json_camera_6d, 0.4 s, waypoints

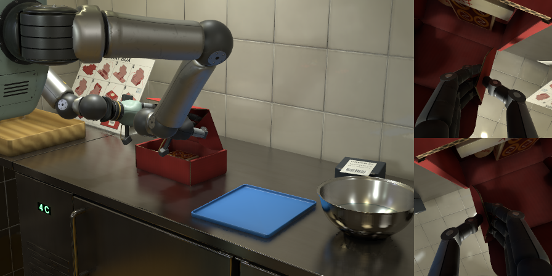R -18 -27 1814, 58 6 81, -72 -43 54, 0, tips 0 -8 143, 23 8 146, 0 7 146, -23 7 146. L -155 -63 1936, 72 10 69, -69 6 72, 0, tips 0 7 142, 23 -9 146, 0 -8 146, -23 -7 145. Base. Camera 632, 0 -96 -28
{"right": {"position": [-0.018, -0.027, 1.814], "rotation": [-0.378, 0.903, 0.206, -0.724, -0.427, 0.542], "gripper": 0.000, "thumb": [0.000, -0.008, 0.143], "index": [0.023, 0.008, 0.146], "middle": [0.000, 0.007, 0.146], "ring": [-0.023, 0.007, 0.146]}, "left": {"position": [-0.155, -0.063, 1.936], "rotation": [-0.030, 0.993, -0.116, -0.693, 0.063, 0.718], "gripper": 0.000, "thumb": [0.000, 0.007, 0.142], "index": [0.023, -0.009, 0.146], "middle": [0.000, -0.008, 0.146], "ring": [-0.023, -0.007, 0.145]}, "base": [0.000, 0.000, 0.000]}

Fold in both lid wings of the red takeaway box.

{"right": {"position": [-0.029, -0.004, 1.812], "rotation": [-0.257, 0.918, 0.302, -0.786, -0.380, 0.487], "gripper": 0.000, "thumb": [0.000, 0.009, 0.135], "index": [0.023, -0.004, 0.141], "middle": [0.000, -0.006, 0.140], "ring": [-0.023, -0.003, 0.141]}, "left": {"position": [-0.163, -0.042, 1.931], "rotation": [0.054, 0.998, 0.019, -0.629, 0.019, 0.777], "gripper": 0.000, "thumb": [0.000, -0.007, 0.135], "index": [0.023, 0.002, 0.140], "middle": [0.000, 0.003, 0.141], "ring": [-0.023, 0.001, 0.142]}, "base": [0.000, 0.000, 0.000]}
